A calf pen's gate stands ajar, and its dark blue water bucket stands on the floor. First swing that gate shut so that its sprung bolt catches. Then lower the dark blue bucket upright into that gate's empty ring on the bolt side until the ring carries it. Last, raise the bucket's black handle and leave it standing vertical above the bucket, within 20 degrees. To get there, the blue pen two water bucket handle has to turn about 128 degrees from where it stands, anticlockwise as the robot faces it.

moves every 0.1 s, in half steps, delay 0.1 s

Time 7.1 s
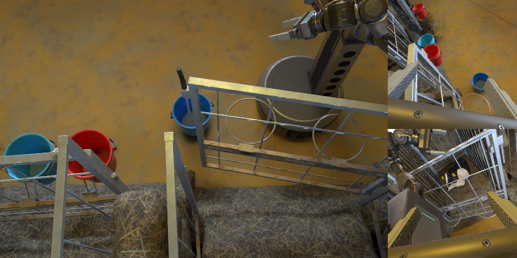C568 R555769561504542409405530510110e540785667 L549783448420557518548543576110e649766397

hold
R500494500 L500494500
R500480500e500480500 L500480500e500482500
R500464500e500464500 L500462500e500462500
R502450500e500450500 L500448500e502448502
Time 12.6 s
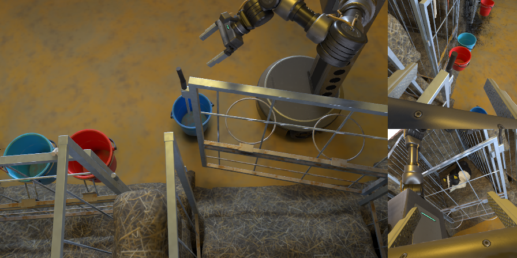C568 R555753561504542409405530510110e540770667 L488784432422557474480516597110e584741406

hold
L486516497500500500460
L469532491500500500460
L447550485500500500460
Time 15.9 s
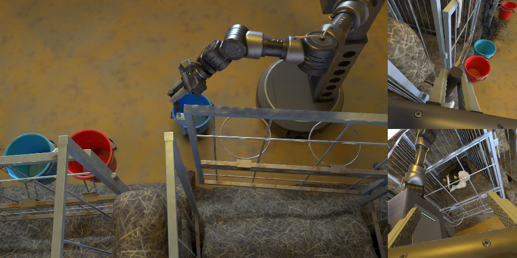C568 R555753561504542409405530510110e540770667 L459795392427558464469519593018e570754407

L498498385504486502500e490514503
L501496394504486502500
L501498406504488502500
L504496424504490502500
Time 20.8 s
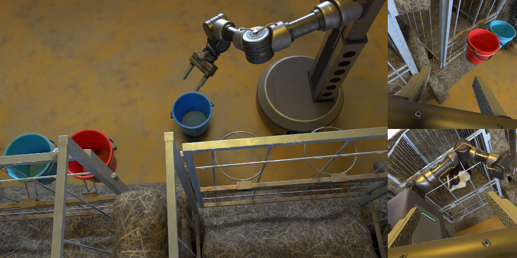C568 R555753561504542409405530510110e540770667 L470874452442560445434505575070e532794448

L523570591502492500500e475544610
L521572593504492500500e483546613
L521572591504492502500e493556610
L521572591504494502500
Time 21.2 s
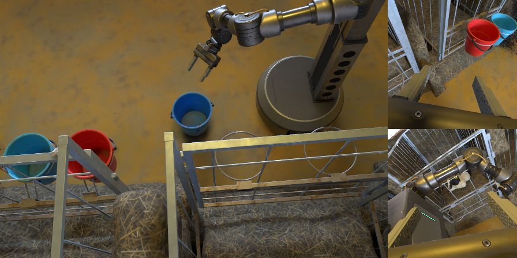C568 R555753561504542409405530510110e540770667 L474887468444561444431503572070e528801464

L523572591502494500500
L523570589502494500500
L521568587504492500500
L517558574
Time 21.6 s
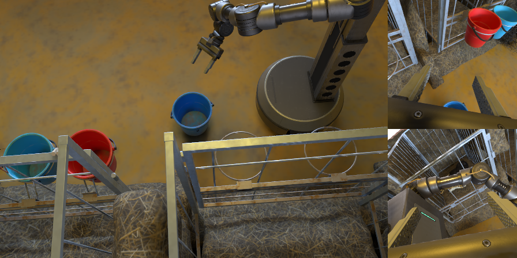C568 R555753561504542409405530510110e540770667 L478903488447561442427501568070e531817489

L514544558502496502500
L509524531
hold
hold
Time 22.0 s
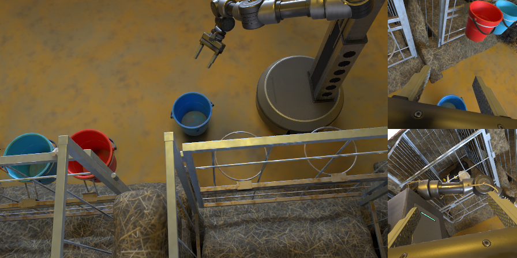C568 R555753562504542409405530510110e540770667 L480909496447561441425500567070e535823497

hold
hold
hold
L500500500
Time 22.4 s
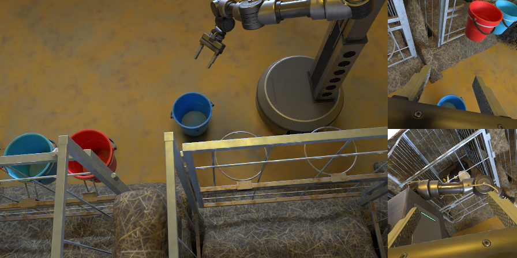C568 R555753561504542409405530510110e540770667 L480909496447561441425500567070e535823497

R500502500 L500504500
R500508498e498510498 L500510500e498512496
R500516498e498518498 L500516500e498520496
R500524500e498526498 L500524498e498526496
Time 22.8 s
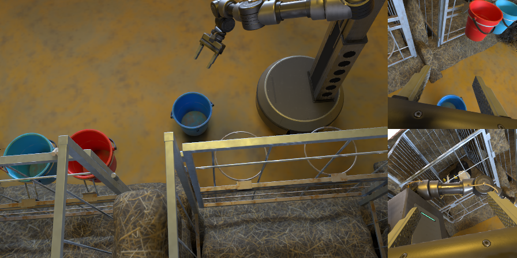C568 R555754561504542409405530510110e540770667 L480910496447561441426500567070e535824497

R500530500e500530500 L500530500e500528498
R500538500e500538500 L500538500e500536500
R500544500e500544500 L500542500e500542500
R500550500e500550502 L500550500e502548500
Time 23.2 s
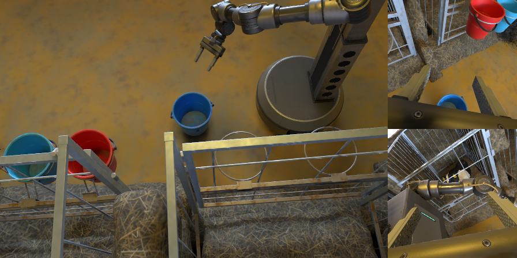C568 R555761561504542409405530510110e540776667 L480916496447561441426500567070e535830497

R500556500e500554502 L500556500e504552502
R500552500e500552502 L500554500e502552502
R500552500e500550502 L500552500e502550500
R502544500e500544500 L502546500e500544498
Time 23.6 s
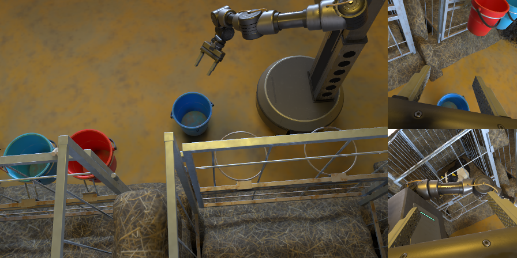C568 R555773561504542409405530510110e540789667 L480928496447561441426500567070e536843498

R502542498e500542500 L502542500e500542498
R502540498e500540498 L500538500e498540498
R500544498e500544500 L500542500e498542498
R500546500e500546500 L500546500e498546500
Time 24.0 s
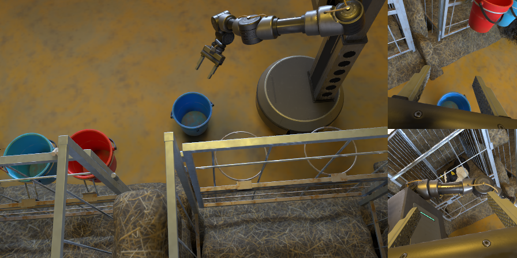C568 R555781561504542409405530510110e540797667 L480937496447561441426500567070e536851497

R500550500e500550500 L500552500e500550500
R500552500e500552500 L500552500e500550500
R500552500e500552500 L500552500e500550500
R500546500e500548500 L500546500e498546498
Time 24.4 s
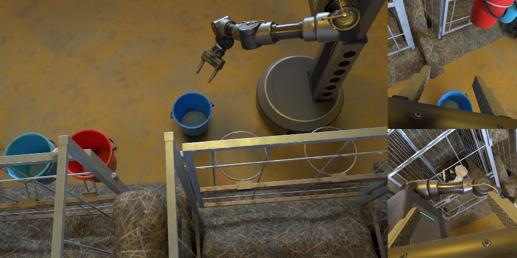C568 R555790561504542409405530510110e540805667 L480946496447561441426500567070e536859498

R500548500e500548500 L500548500e500548498
R500546500e500546500 L500546500e500546498
R500544500e500546500 L502546498e500546500
R502546500e500546500 L502548500e500546500
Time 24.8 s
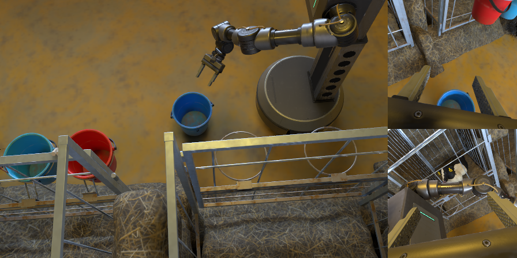C568 R555799561504542409405530510110e540815667 L480955496447561441426500567070e536868497

R502548498e500546500 L500546500e500546500
R500546498e500546500 L500544500e500544498
R500542500e500544500 L500542500e498542498
R500546500e500546500 L500548500e500546500
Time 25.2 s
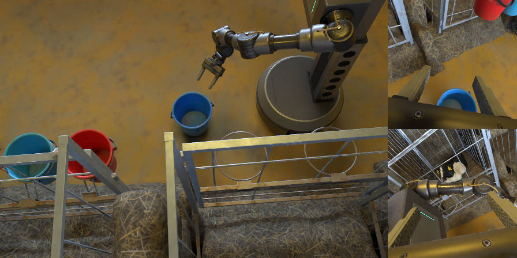C568 R555808561504542409405530510110e540824667 L480964496447561441426500567070e536877498

R500546500e500546500 L500546500e500546500
R500548500e500548500 L500548500e500546500
R500548500e500548500 L500548500e500548498
R502546500e500546500 L500546500e498546498
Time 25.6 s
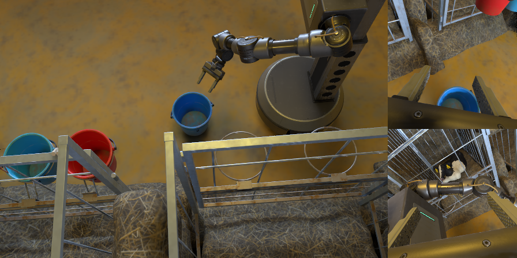C568 R555819561504542409405530510110e540835667 L480975496447561441426500567070e536889498

R500548500e500548500 L500548500e500548498
R500548500e500548500 L500548500e500546500
R500548498e500548500 L500548498e500546500
R500544498e500544498 L500544500e498544498
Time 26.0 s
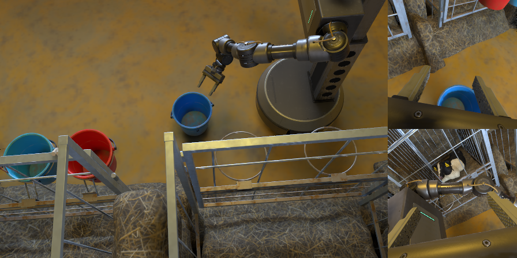C568 R555827561504542409405530510110e540842667 L480983496447561441426500567070e536896498

R502548500e500548500 L502548500e500548498
R502546500e500548500 L500548500e500548498
R500548500e500548500 L500548500e500548500
R500548500e500548500 L500546500e500546500
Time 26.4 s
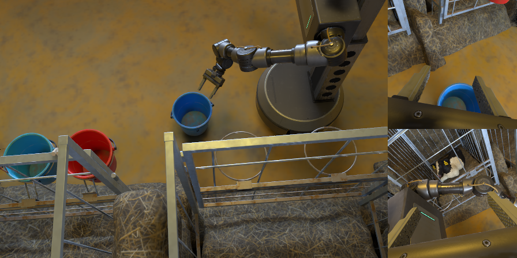C568 R555838561504542409405530510110e540854667 L480993496447561441426500567070e536908497

R500546500e500546500 L500546500e500544500
R500544500e500546500 L500546500e500544500
R500544500e500546498 L500546500e498546498
R500540500e500542498 L500540500e496542496
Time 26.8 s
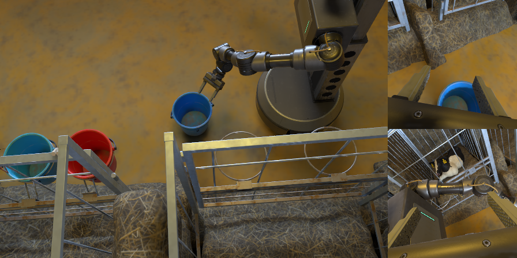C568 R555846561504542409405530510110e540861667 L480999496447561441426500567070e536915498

R500534498e500536496 L500532500e494536495
R502526498e500528498 L500526500e498528498
R502520500e500520500 L500518500e500520498
R502512500 L500512500e502512500
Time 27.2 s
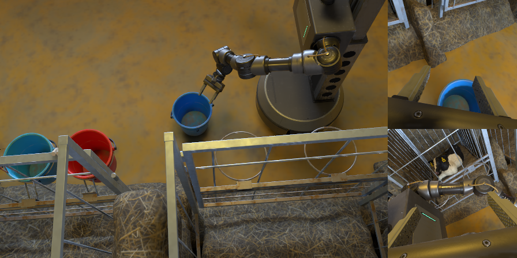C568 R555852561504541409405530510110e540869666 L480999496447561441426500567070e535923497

hold
hold
hold
R500502500
R500508500e500508500 L500506500e498506498
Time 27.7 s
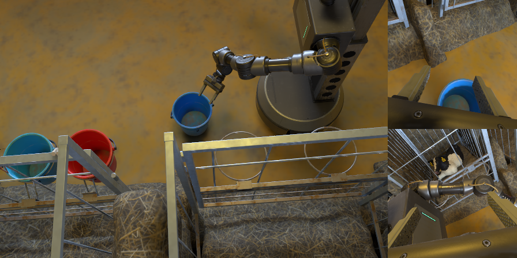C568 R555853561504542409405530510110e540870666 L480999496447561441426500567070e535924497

R500516500e500518500 L500516500e498516498
R500528500e500528500 L500528498e498526498
R500538500e500538500 L500538500e500536500
R500548500e500548500 L500548500e502546500
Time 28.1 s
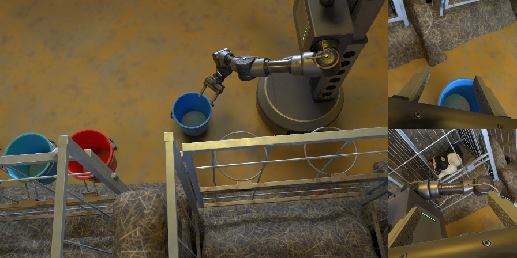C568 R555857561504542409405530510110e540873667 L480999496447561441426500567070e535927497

R500556500e500554502 L500558500e504554502
R500558500e500556502 L500558500e504554502
R500554500e500554502 L500556500e502552502
R500550500e500550500 L502550500e500548500
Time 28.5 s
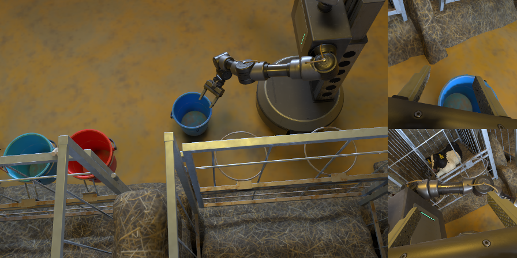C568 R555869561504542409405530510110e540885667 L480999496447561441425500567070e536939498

R500546500e500548500 L502548500e500548498
R500546498e500546500 L500546500e500546498
R500544498e500544500 L500544498e500544498
R500546500e500546500 L500546500e500544500
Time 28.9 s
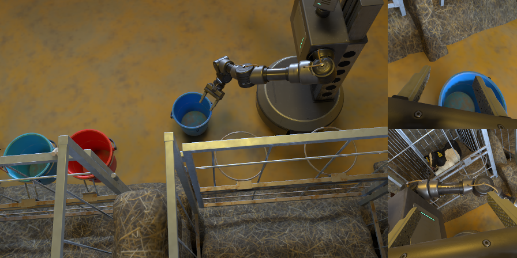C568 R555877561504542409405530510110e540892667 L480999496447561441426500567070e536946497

R500544500e500546500 L500544500e498544498
R500550500e500550500 L500550500e500548500
R500548500e500548500 L500546500e498546498
R500550500e500550500 L500550500e500550500
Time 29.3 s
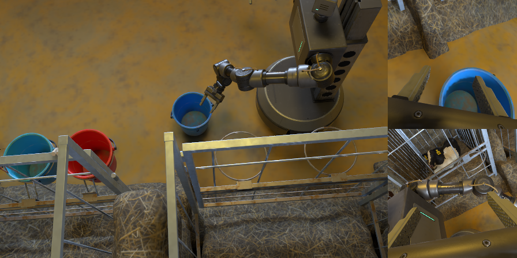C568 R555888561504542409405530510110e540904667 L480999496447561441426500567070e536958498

R502548500e500548500 L500548500e500548498
R502546500e500546500 L500548500e500546500
R500546500e500546500 L500546500e500546500
R500546500e500546500 L500546500e500546500
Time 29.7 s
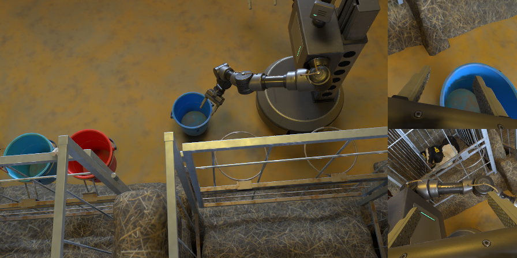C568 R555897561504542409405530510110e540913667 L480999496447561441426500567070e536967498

R500546500e500546500 L500546500e500546498
R500544498e500544500 L500544500e498544498
R500544498e500544500 L500544500e498544498
R500540500e500542498 L500540500e496540498
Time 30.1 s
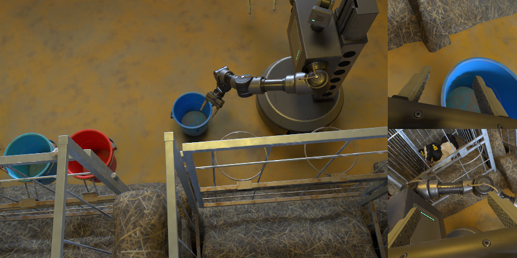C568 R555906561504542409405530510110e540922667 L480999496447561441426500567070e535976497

R500532500e500536498 L500532500e496534496
R500520500e500522498 L500520500e496522496
hold
R502504500
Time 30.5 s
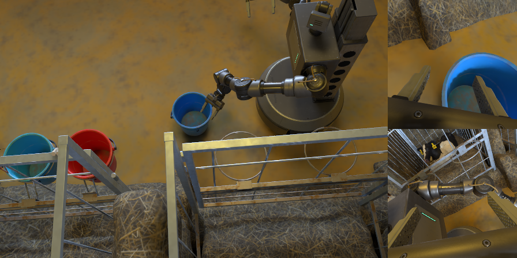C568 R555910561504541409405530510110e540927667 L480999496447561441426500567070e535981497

hold
hold
hold
hold
L494524495500500500482
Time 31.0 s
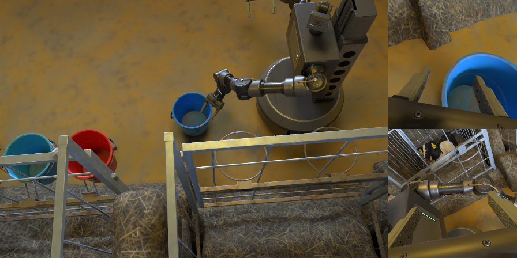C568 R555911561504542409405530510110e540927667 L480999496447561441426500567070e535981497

L491548491
L487574487502500498500e528556503
L485582486e536568502
L485584484e543572508
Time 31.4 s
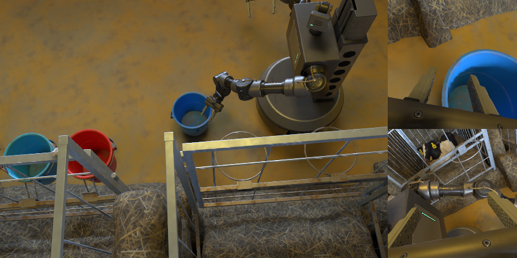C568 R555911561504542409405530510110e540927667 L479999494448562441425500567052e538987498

L487578487e548566523
L491562491e546556525
L494546495e538542522
L496526498e523524512
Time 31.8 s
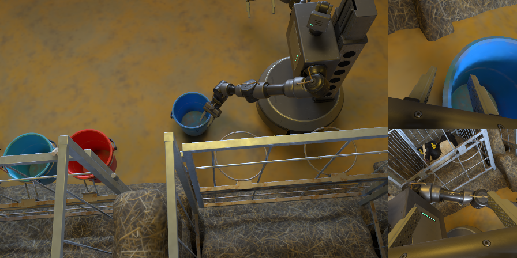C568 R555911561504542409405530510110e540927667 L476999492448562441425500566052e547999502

hold
L498502500500500502500
L502502498500500502460
L502500498500500500460
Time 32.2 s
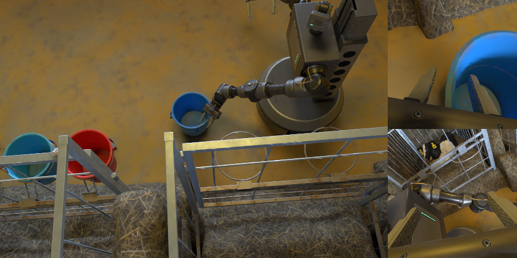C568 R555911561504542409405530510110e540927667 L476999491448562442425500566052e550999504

L500500498500500500460
L500500502500500500465
hold
hold
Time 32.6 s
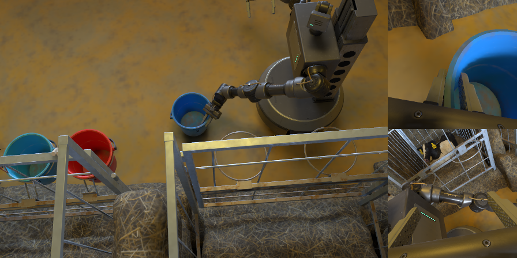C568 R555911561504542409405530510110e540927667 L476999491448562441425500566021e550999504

hold
hold
R500498500 L500500500
R500494500 L500496500e500496500
R500486498e498488498 L500488500e500488500
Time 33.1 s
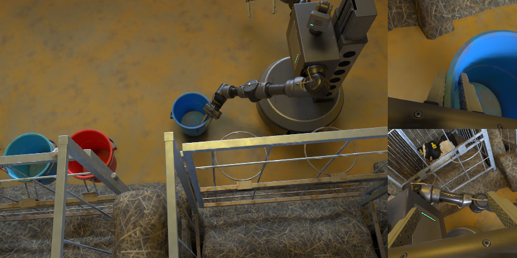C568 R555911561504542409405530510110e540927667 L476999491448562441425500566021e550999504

R500480498e498480498 L498478500e500480500
R502472500e500472500 L496468500e498472498
R502466500e500466500 L496462502e498464496
R502458500e500460500 L498456502502500504500e499458494
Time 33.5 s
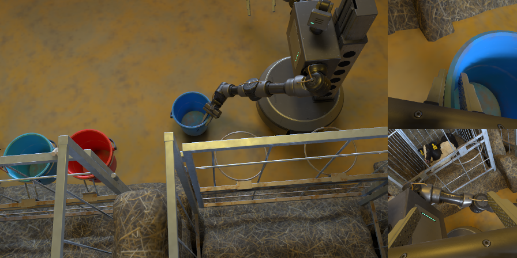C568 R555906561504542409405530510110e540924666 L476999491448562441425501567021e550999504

R500454500e500454500 L500450502e495452491
R500448500e500450498 L500446500e489446487
R500444500e500446498 L498442500e485444484
R502450498e500450498 L498448500e493450491
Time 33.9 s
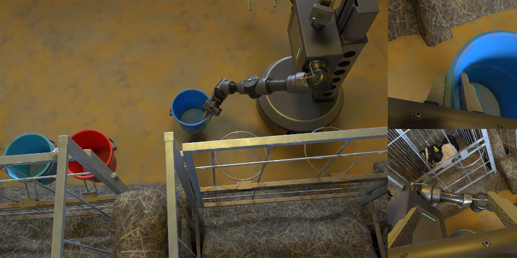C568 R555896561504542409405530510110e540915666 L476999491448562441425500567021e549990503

R502452498e500452500 L498452502e496452496
R502454500e500456500 L500456502e498456496
R500458500e500458500 L500458502e500458498
R500458500e500458500 L498456502e500456498
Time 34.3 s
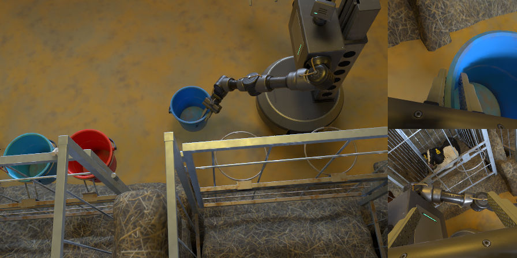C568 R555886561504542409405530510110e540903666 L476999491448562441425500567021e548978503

R500456500e500456500 L498454502504500502500e498454496
R502452500e500454500 L498452502e497452494
R502450500e500452500 L500450500e497452494
R502450500e500450500 L500448500e498452496
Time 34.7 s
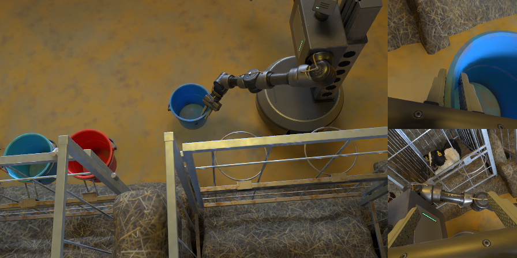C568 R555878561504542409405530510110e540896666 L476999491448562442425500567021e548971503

R500452500e500452500 L498450502e502454498
R500452500e500452500 L498452502e502454498
R500450500e500450500 L500450502e500452496
R502450500e500450500 L498448502e497450494
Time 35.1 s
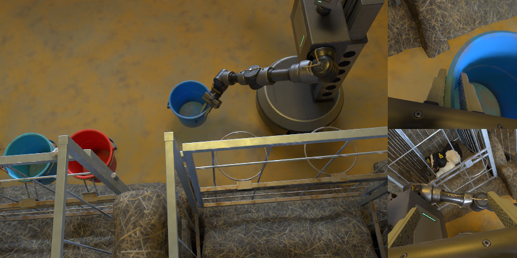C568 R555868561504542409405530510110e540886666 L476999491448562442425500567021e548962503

R502448500e500448500 L500446502e497448494
R502452500e500452500 L500450500e500452496
R502450500e500450500 L498450500e500452496
R500450498e500450500 L500450500e498452496
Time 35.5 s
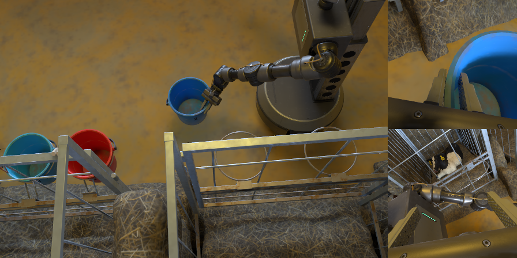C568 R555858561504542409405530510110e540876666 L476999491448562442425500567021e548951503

R500448498e500448500 L500448502e497450494
R502452500e500452500 L498450502e500452498
R502452500e500452500 L498450502e500454498
R502450500e500452500 L500450502e498452496
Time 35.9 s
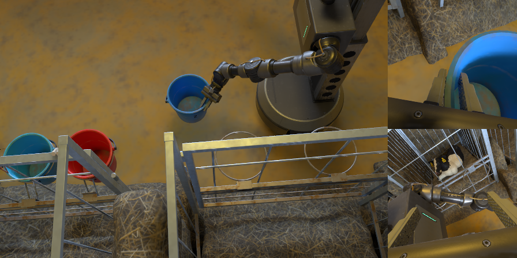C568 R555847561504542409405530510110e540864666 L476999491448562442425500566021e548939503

R500450500e500450500 L498450502e499452494
R502450500e500452500 L498450500e500452496
R502450500e500450500 L500448500e498450496
R502448500e502448500 L500446502e496448496
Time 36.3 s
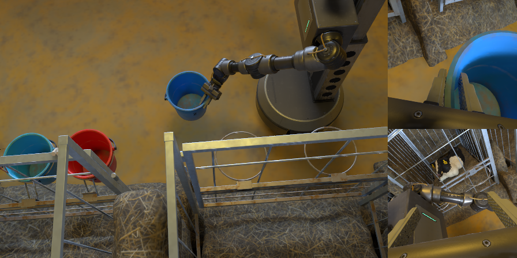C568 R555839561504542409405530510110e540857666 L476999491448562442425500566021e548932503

R500450500e502450500 L498450502e498452496
R500452500e500452500 L498452502e500454496
R500450500e500452500 L500450502e498452496
R502448498e500450500 L500448502e497450494
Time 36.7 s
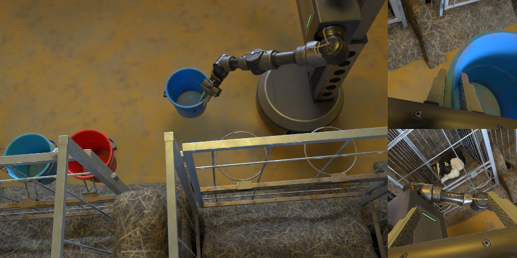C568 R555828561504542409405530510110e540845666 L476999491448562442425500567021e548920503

R502452498e500452500 L498450500e498452496
R502452500e500452500 L500452500e500454498
R502454500e500454500 L500452502e502454498
R502456500e500456502 L500456502e504458500
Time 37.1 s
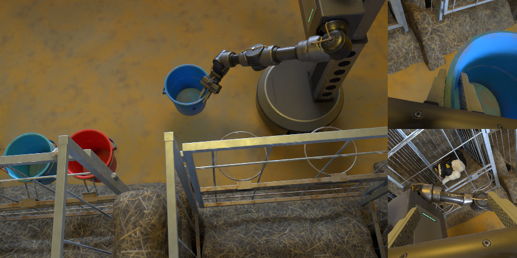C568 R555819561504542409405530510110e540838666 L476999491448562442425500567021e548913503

R502462500e500460502 L498460500e510462505
R500468500e500466502 L498468502e508470505
R500476500e500476502 L498474502e504478500
R500484500e500484500 L500484502e500488498
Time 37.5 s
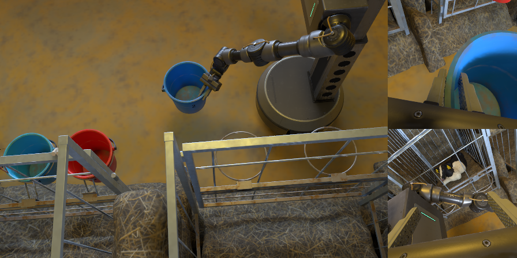C568 R555812561504542409405530510110e540829667 L476993491448562442425500567021e550904504

R502490500e500490500 L498490500e498494496
R502494500 Le498500496
Le498502496
Le498502496
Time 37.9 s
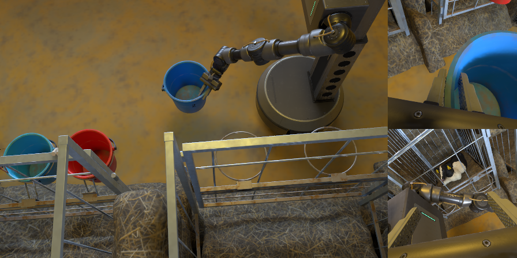C568 R555811561504542409405530510110e540827667 L476992491448562442425500567021e550903505

Le498502496
Le498502496
Le498502496
Le498502496
Le497502490
Le489502467
Le486506444
Le486512420
Le488520400
L498498504e487524386
Le497538367
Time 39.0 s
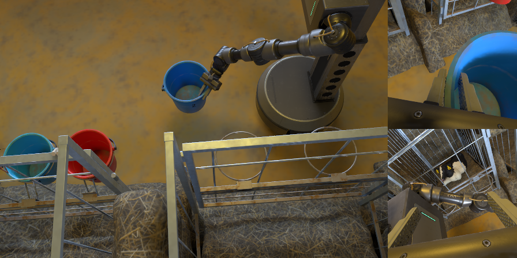C568 R555811561504542409405530510110e540827667 L476992491448562442426500567021e550903505

L495488493e508540382
Le521536428
L503492490e523534448
L504476478502500504500e509516435
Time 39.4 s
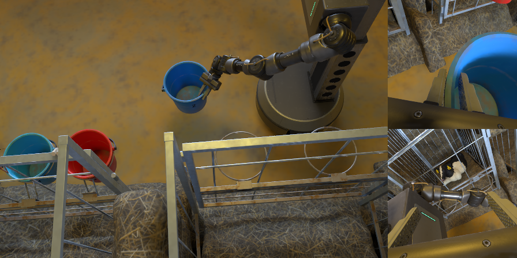C568 R555811561504542409405530510110e540827667 L476992491449563441425500566021e551909487

L508460459e499504407
L510442437502496502500e502496386
L512428423e506492380
L515422415502494502500
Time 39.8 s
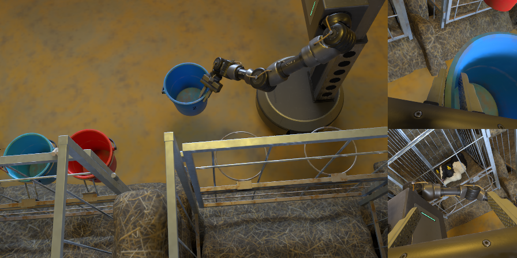C568 R555811561504542409405530510110e540828667 L478982480449563441424500565021e553910465

L515418413
L515418413500494504500
L515418413500494504500
L515420413502494502500
